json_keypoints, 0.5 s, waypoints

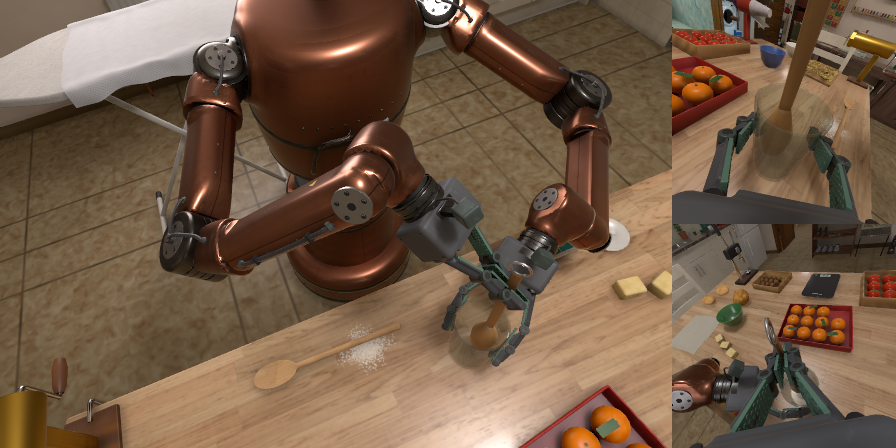R 739 23 1024, 65 45 -62, 57 -82 0, 3. L 731 2 843, 42 -81 -41, -89 -46 0, 84. Camera 888 -234 1571, -55 12 -83, 36 93 -11
{"right": {"points": [661.3, -30.8, 1097.9, 732.3, 32.5, 1023.9, 745.5, 13.6, 1023.9]}, "left": {"points": [681.4, 99.2, 892.8, 684.9, -21.8, 842.9, 777.8, 25.9, 843.1]}}

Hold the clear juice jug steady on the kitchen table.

{"right": {"points": [661.5, -30.9, 1045.9, 733.1, 31.1, 971.7, 744.6, 14.7, 971.7]}, "left": {"points": [681.2, 99.0, 890.4, 688.1, -20.4, 840.5, 775.0, 24.7, 840.8]}}
